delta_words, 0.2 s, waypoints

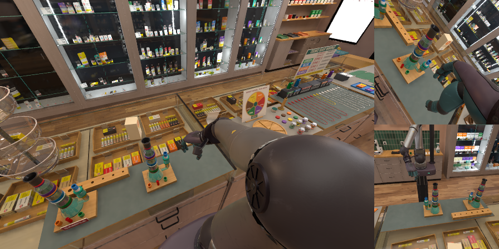R 21 534 409, 0 100 0, -76 0 65, 55, tips 15 12 124, 24 81 125, 7 82 125, -10 40 66, -21 39 59. Base. Camera 865, 0 66 75, 100 0 0

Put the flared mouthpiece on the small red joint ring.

done
